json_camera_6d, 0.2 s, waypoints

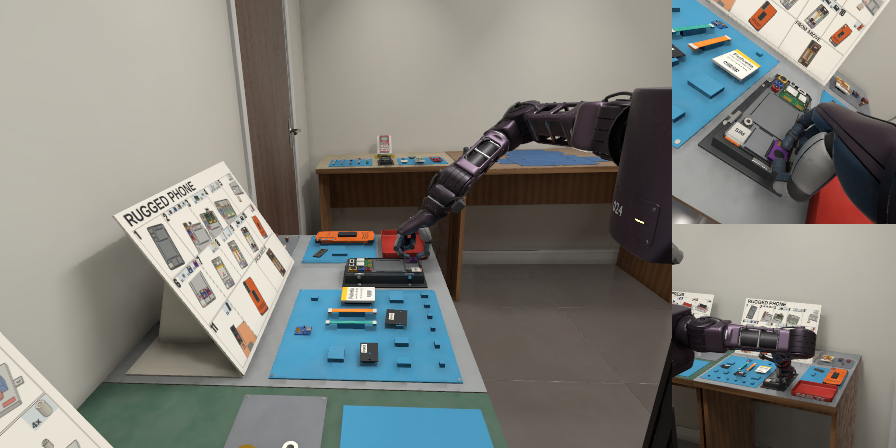R 177 83 918, 3 99 15, -100 2 9, 7, tips 15 24 91, 15 50 92, 6 37 57, -8 34 51, -18 34 46. Base. Camera 411, -4 -95 -32
{"arm": {"position": [0.177, 0.083, 0.918], "rotation": [-0.082, 0.157, -0.984, -0.996, 0.015, 0.086], "gripper": 0.007, "thumb": [0.015, 0.024, 0.091], "index": [0.015, 0.050, 0.092], "middle": [0.006, 0.037, 0.057], "ring": [-0.008, 0.034, 0.051], "little": [-0.018, 0.034, 0.046]}, "base": [0.000, 0.000, 0.000]}

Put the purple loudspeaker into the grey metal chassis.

{"arm": {"position": [0.177, 0.083, 0.918], "rotation": [-0.082, 0.158, -0.984, -0.996, 0.016, 0.086], "gripper": 0.008, "thumb": [0.015, 0.022, 0.091], "index": [0.015, 0.053, 0.092], "middle": [0.006, 0.037, 0.056], "ring": [-0.008, 0.034, 0.051], "little": [-0.018, 0.034, 0.046]}, "base": [0.000, 0.000, 0.000]}
